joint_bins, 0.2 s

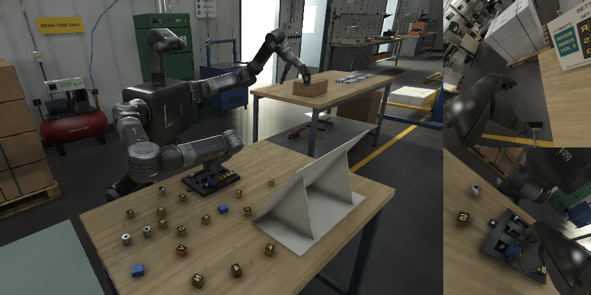R joints 85 40 -89 103 119 -90 -94, 348 -128 43, -1 0 -100, -92 40 0, 11, tips 15 29 124, 16 65 125, 6 45 63, -10 43 56, -22 41 51. L joints 105 52 -56 86 73 -100 27, 540 339 356, 0 0 -100, -100 1 0, 96, tips 15 12 123, 21 -106 124, 4 -106 125, -13 -107 122, -28 -104 102. Torso joints 244. Base. Camera 823 -905 612, -43 79 -42, 88 46 -4

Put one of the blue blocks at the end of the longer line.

125 127 127 126 125 130 127 0 128 128 128 128 128 128 128 128 128 128 128 128 128 128 128 128 128 128 128 128 128 128 255 128 128 128 128 128 128 128 128 128 128 128 128 128 128 128 128 128 128 128
